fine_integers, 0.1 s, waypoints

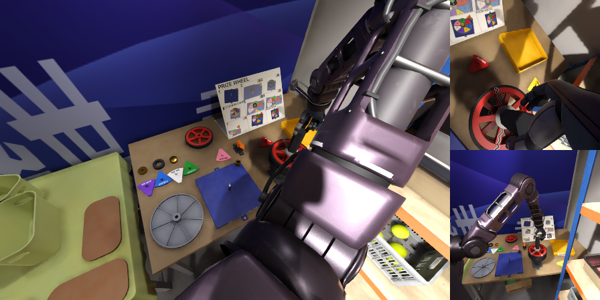R 192 -557 287, 7 42 -90, -17 -89 -43, 49, tips 12 8 105, 20 70 105, 6 70 105, -8 34 55, -18 32 50. Base. Head -48 50. Camera 101 -61 699, 43 -48 -77, -74 -67 0
19190,-55747,28715,-26898,2535,-421,4930,1244,828,10451,1986,7006,10535,563,7030,10514,-791,3376,5497,-1773,3244,4983,0,0,0,-8389,8711

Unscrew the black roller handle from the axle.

19018,-55737,28716,-25464,9566,-2064,4965,1241,717,10447,1989,6988,10535,562,7014,10512,-799,3305,5445,-1761,3245,4966,17,11,0,-8382,8713
